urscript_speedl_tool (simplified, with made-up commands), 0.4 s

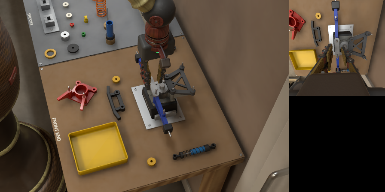R 51 1049 807, -1 100 0, 95 1 31, 29. Camera 1191, 2 82 58, 100 -2 0

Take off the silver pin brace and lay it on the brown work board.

speedl(in_tool([0.002, -0.001, 0.003, 0.00, 0.00, 0.00]), a=5)
rq_move(199)
